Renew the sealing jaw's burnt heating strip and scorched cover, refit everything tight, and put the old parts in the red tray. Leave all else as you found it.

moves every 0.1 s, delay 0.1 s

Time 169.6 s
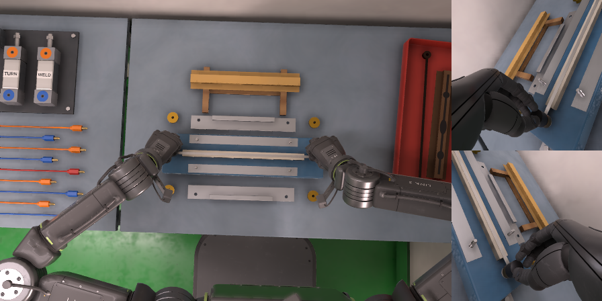C584 R552787279500600500452500588007t513528604i520548605m506547605r492534555l482533550e635725238 L466788281500600499447500415003t513469604i520453605m505453605r492466556l482467550e398740212

Rt501515494i498492497m499492496r500500499l501500499 Lm500498501
R500500499t500501500i499500500m500499500r500499500l501500500 Li500499500
R500504499t501510497i499496499m500496498r500500499l500500499 L500504499r501500500
R501509499t501512495i499494498m500495498r500500498l500500498 L500508499
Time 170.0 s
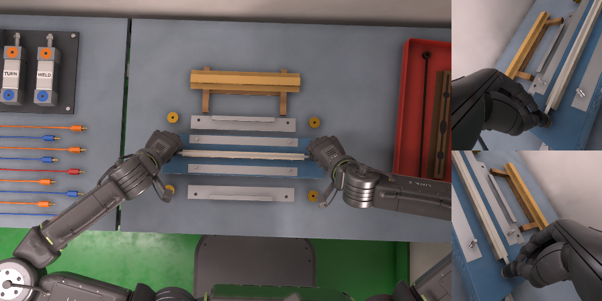C584 R552787279500600500452500588000t513536602i519544604m505543603r492534555l482533550e634725238 L466788281500600499447500415004t513469605i520453605m505452605r491466556l482467550e398740212

R501512499t499496502i501502501m500504501r500500501l500500501 L500511499
R501513499m500505502l500500501 L500514499
R500513499i501505502
Rt499492503 L500513500t499500500
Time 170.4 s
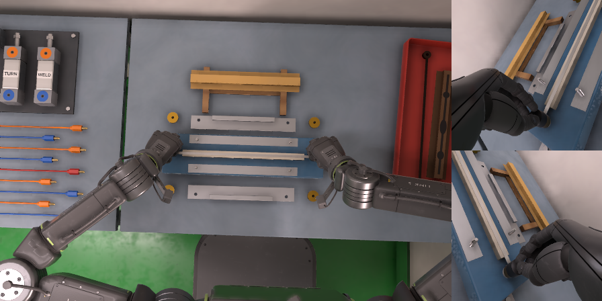C584 R552788279499600501452499588000t513537602i519544604m505545604r492534555l482533550e634726239 L466788281500600501447501415003t513469604i520453605m505453604r492466556l482467550e398740212

Rt499490503i502506502m500503502 Lm501500502
Rt499489503i502507502m500504502
Rt499487504i503508503 Lm501499503
Rt500490503i502506502
R501510500t501501500i500499500m500499500r500500499l500500499 L499510500
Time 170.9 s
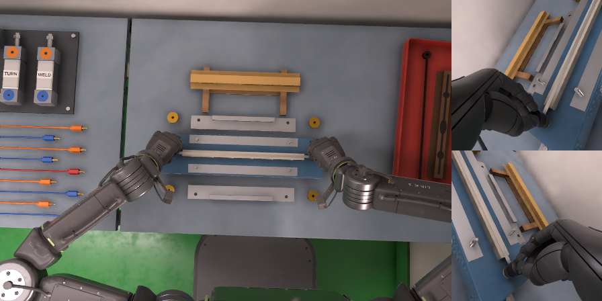C584 R552788278499600502452498588000t513537602i520545604m505545604r492534556l482533550e634726239 L466788281500600501447501415003t512469604i520453605m505454604r492466556l482467550e398740213

R501505500t502510496i499495498m500495498r500500497l501500498 L499505500m500497503
R501501500t502513494i498493498m500493497 L499501500m500497504
R501498500l501500498 L499498500t501500500m500496504
R501497499t502509496i499496498m500496498r500500499 L499497499t501507500i500494500m500489504
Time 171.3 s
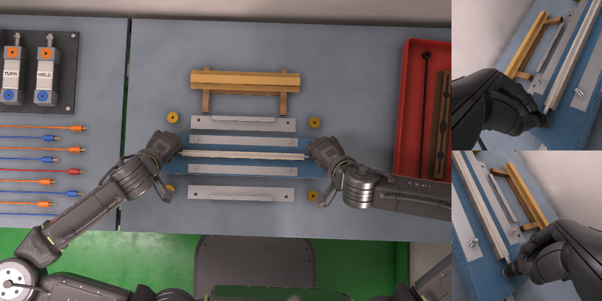C584 R552788279499600500452499588000t513540601i519544604m505543603r492534553l482533548e635726239 L467788281500600500447500415003t512469604i520453605m505455605r492466556l482467550e398740212

Rt501498500i500503500m500504500r500500501l500500501 Lt500511500i500489500m500482502
Rt500485503i501511501m500512502r500500502 Lm500480501
Rt499481503i501512501m500514502 Lm500493499
Ri500510501r500500502l500500502 Lt500502500m500502498
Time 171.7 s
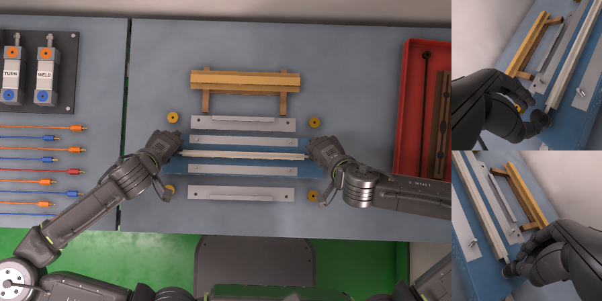C584 R552788279500600500452500588006t513532603i520551605m505550604r492534554l482533549e635726238 L466788281500600499447500415026t512479605i520443605m505437607r492466556l482467550e398740212

hold
Lm500503499
hold
R500503499 L500503499m500501500
R500508499 L500508499
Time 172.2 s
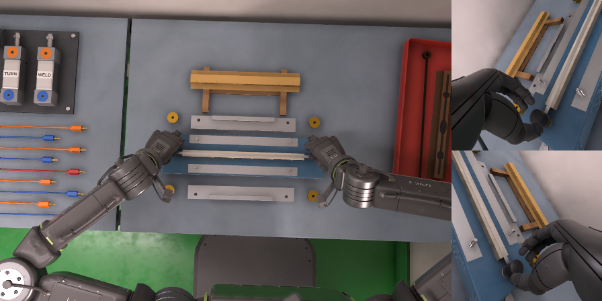C584 R552788279500600500452500588025t512521604i520558605m505558605r492534556l482533550e635726238 L466788281500600500447500415026t512480605i520442605m505441605r492466556l482467550e397740212

R501512499 L500512499
R501512499 L500512500
R501510499 L501509500
hold
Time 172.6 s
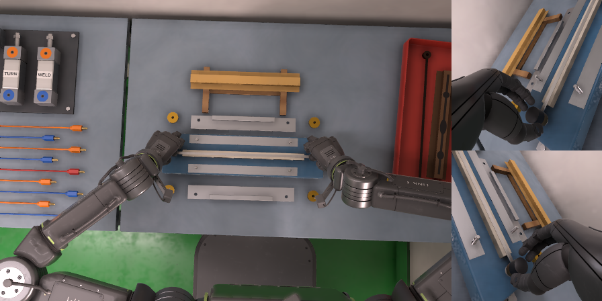C584 R552791279500600500452500588025t512520604i520558605m505558605r492534556l482533550e635727239 L466791281500600499447500415026t512480605i520442605m505442605r492466556l482467550e398741212

hold
hold
Rt500506500i500495500m500495500 L500500499t500495500i500505500m500505500
hold
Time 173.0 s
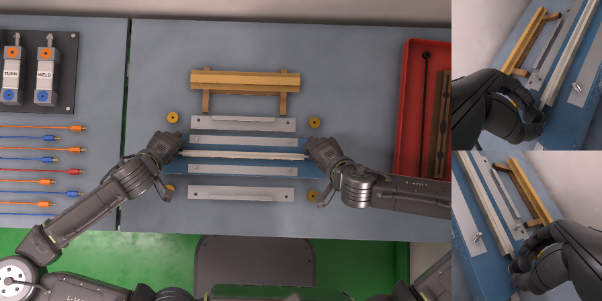C584 R552792279500600500452500588025t512521604i520558605m505558605r492534556l482533550e635728239 L466792281500600500447500415025t512480605i520442605m505442605r492466556l482467550e398741212

Ri500495500m500495500 L500500499t500495500i500505500m500505500
Rt500499500i500494500m500495500 Lt500501500i500505500m500505500
Rt500499500i500496500m500500499 Lt500501500i500505500m500503500
Rt501510497i500496498m500496498r500500499l500500499 Lt500494499i500502499m500502499
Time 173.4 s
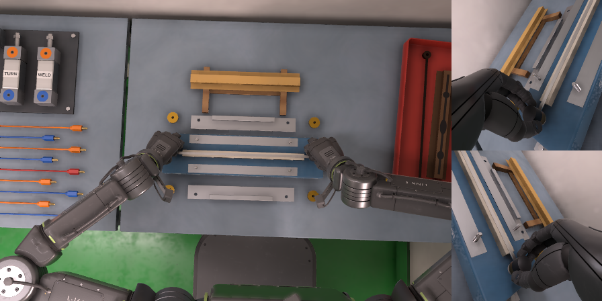C584 R552792279500600500452500588017t512523605i520553606m505553606r492534556l482533550e635728239 L466792281500600500447500415017t513477605i520447606m505447606r492466556l482467550e398741212

Rt502520494i499493497m499492497r500500497l500500498 Lt501484495i499505498m500505497r500500498l500500498
Lt502476491i498509496m499509495
R500498499m500492497l501500498 L500499499t502479493r500500497l501500498
R500497500i498492498r500500498l501501498 L501497499t502480493l501499498
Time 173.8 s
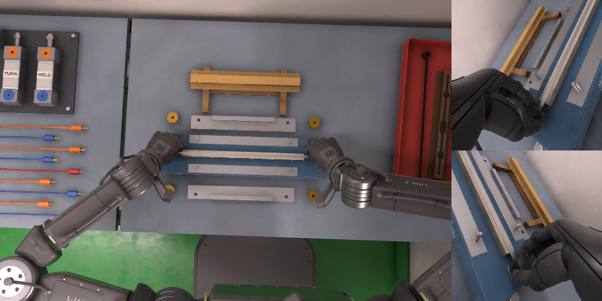C584 R552792278500600500452500588014t513526604i520552605m505553605r492534553l482533548e635728239 L466792281500600499447500415014t513474604i520448605m505448605r492466554l482467548e398741212

R500496500i498492497r500500498 L501496500r499500498
Rt501518493i498491497m500491496r500500498l500500498 Lt502479492i499510496m500509496r499500498l500500498
Rt502521492i499490496r500500498l500500498 Lt502477491i499511496m500510496r500500498l500500498
Rt502523491i499490496m499489495r500500498 Lr500500498
Rt502524490r500500498l500500498 Lr500500498l500500498
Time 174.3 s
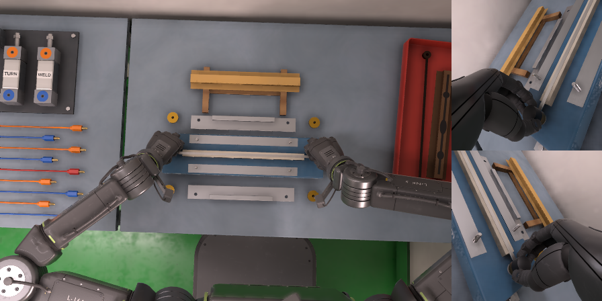C584 R552792279500600500452500588014t513526604i520551605m506552605r492534550l482534545e635728239 L466792281500600499447499415013t513474604i521449605m504449605r492466550l482466545e398741212

Rr500501498 Lr500500498
Rt501518494i498493498m500492497l500500499 Lt501482494i498508498m500507497l500500499
Rt500506498i499497499m500497499r500500501l500500501 Lt500494498i499503499m500502499r500500501l500500501
Rt500499500i500501500m500501500 Lt500501500i500499500m500499500
Rt500499500m500501500 Lt500501500m500499500
Rt500499500i500502500m500502500 Lt500501500i500498500m500498500
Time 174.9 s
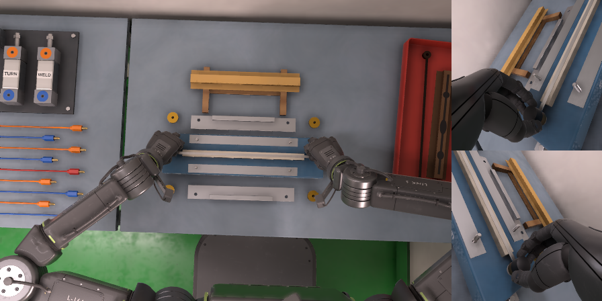C584 R552792279500600500452500588017t513523605i520552605m505553606r492534549l482534545e635728239 L466792281500600499447500415016t513477605i521448605m504448605r492466550l482466545e398741212

Rt500499500i500502500m500503500 Lt500501500i500497500m500497500
Rt500495500i500506500m500506500r500500501l500500501 L500499499t500505500i500494500m500494500r500500501l500500501
Rt500494499i500506500m500506499r500500502l500500502 Lt500506499i500494500m501494500r500500503
Rt500496500l500500503 Lt500504499m501495500r500500503l500500501
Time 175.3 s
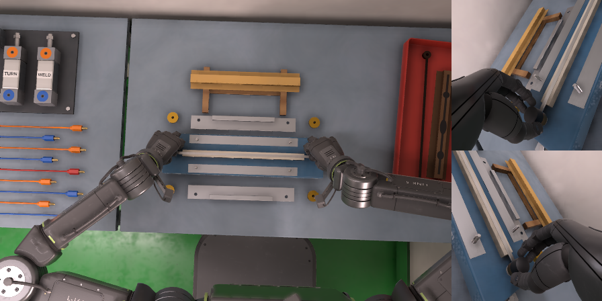C584 R552791279500600500452500588024t513520605i520557605m505558606r492534550l482534546e635728239 L466791281500600500447500415024t513480605i521443605m504443605r492466551l482466546e398741212

Rm500502500r500500502 Lt500501500i499497500r500499503l500500501
R501498499i500501500 L500498499r500500502l500500501
R501491499r500500502l500500501 L500491499r500500502l500500501
R500483500t500499500i500503500m500502500l500500501e498489497 L501483500t500502500i500497500m500497500l500500501
